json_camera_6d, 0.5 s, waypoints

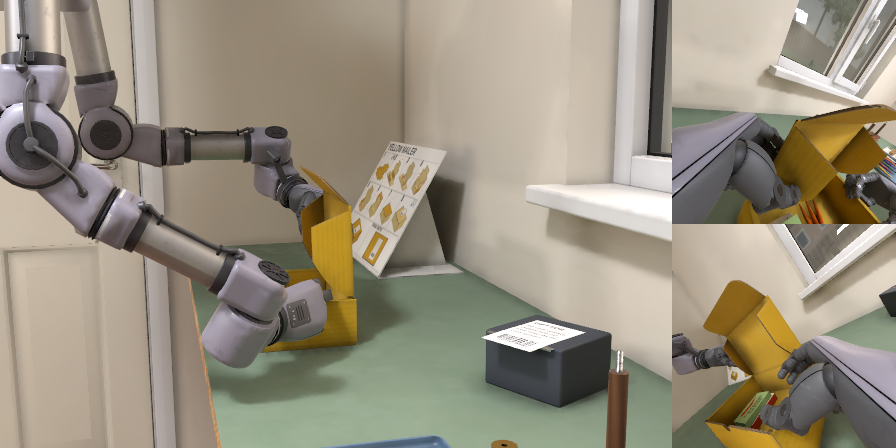R -73 115 1196, -22 10 97, 94 -25 24, 43, tips 23 19 125, 23 76 125, 5 78 126, -11 40 64, -27 38 58. L -21 19 1379, -1 66 -75, -100 1 2, 31, tips 13 -20 124, 22 -69 125, 5 -62 126, -11 -40 66, -27 -37 59. Base. Camera 1180, -1 -99 -16
{"right": {"position": [-0.073, 0.115, 1.196], "rotation": [-0.267, -0.963, 0.040, 0.937, -0.250, 0.244], "gripper": 0.043, "thumb": [0.023, 0.019, 0.125], "index": [0.023, 0.076, 0.125], "middle": [0.005, 0.078, 0.126], "ring": [-0.011, 0.040, 0.064], "little": [-0.027, 0.038, 0.058]}, "left": {"position": [-0.021, 0.019, 1.379], "rotation": [-0.027, -0.750, -0.661, -1.000, 0.015, 0.024], "gripper": 0.031, "thumb": [0.013, -0.020, 0.124], "index": [0.022, -0.069, 0.125], "middle": [0.005, -0.062, 0.126], "ring": [-0.011, -0.040, 0.066], "little": [-0.027, -0.037, 0.059]}, "base": [0.000, 0.000, 0.000]}

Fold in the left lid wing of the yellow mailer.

{"right": {"position": [-0.078, 0.124, 1.198], "rotation": [-0.251, -0.967, 0.046, 0.942, -0.233, 0.243], "gripper": 0.042, "thumb": [0.015, 0.019, 0.124], "index": [0.023, 0.076, 0.125], "middle": [0.005, 0.075, 0.125], "ring": [-0.011, 0.040, 0.064], "little": [-0.027, 0.038, 0.057]}, "left": {"position": [-0.016, 0.021, 1.370], "rotation": [-0.025, -0.751, -0.659, -1.000, 0.014, 0.023], "gripper": 0.004, "thumb": [0.015, -0.031, 0.123], "index": [0.022, -0.062, 0.124], "middle": [0.005, -0.058, 0.123], "ring": [-0.011, -0.041, 0.061], "little": [-0.027, -0.037, 0.057]}, "base": [0.000, 0.000, 0.000]}
